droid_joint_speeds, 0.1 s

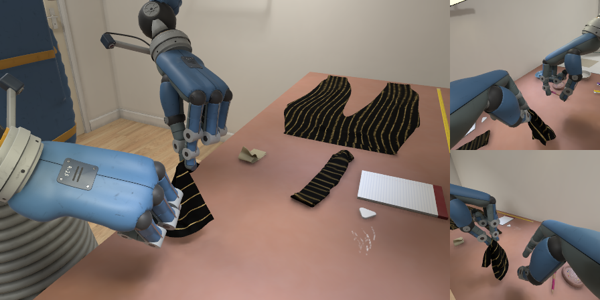R joints 92 50 66 114 -131 -23 82, 630 -69 165, -10 50 -86, 95 31 7, 16, tips 26 45 198, 29 104 200, 11 70 119, -18 65 106. L joints 126 25 32 126 15 36 -44, 620 76 204, 11 -23 -97, -94 28 -18, 0, tips 25 -60 199, 32 -82 200, 11 -72 101, -18 -69 90. Torso joints 298. Camera 952 -404 521, -42 78 -46, 88 47 0

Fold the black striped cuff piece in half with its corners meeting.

[0.86, -0.66, -1.33, -0.34, 1.23, 1.15, -0.64, 0.90, 0.000, 0.000, 0.000, 0.000, 0.000, 0.000, 0.000, 0.000, 0.000, 0.000, 0.000, 0.000, 0.09, -0.06, -0.04, -0.01, -0.01, -0.12, -0.18, 1.00, 0.000, 0.000, 0.000, 0.000, 0.000, 0.000, 0.000, 0.000, 0.000, 0.000, 0.000, 0.000, 0.001]
